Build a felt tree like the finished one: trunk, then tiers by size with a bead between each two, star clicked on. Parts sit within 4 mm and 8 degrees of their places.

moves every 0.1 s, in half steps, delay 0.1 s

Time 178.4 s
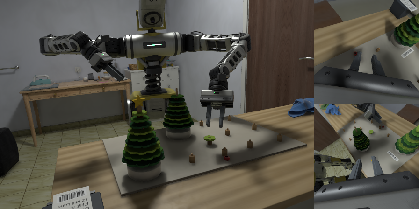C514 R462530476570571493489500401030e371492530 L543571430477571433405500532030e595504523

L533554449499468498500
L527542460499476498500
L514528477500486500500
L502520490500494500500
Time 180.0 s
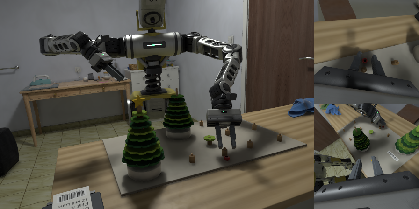C514 R462530476570571493490500401030e371492530 L550584420493571430401500510030e584515517

L498540501
L500536500
L500526500
L499512498
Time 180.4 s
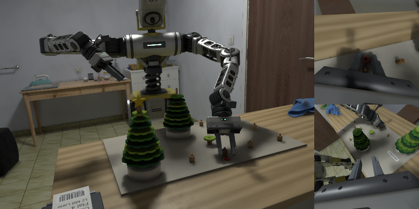C514 R462530476570571493490500401030e371492530 L550591420493571430401500510030e581520517

hold
hold
L501500502500500500482
hold
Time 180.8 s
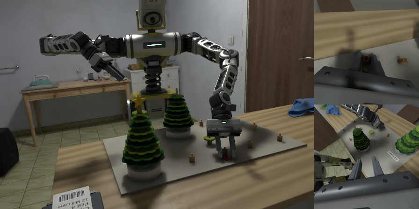C514 R462530476570571493490500401030e371492530 L550593419492571430401500511030e580521517

hold
hold
L500500500500500500493
L500500500500500500504
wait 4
L500474500
L498446505500502500500e527462502
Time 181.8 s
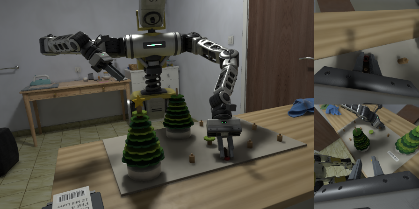C514 R462530476570571493490500401030e371492530 L550592420492571430401500511018e580521517

L487432525500514500500e543448508
L477434544500524500500
L471440556500532500500
L468448563502536499500
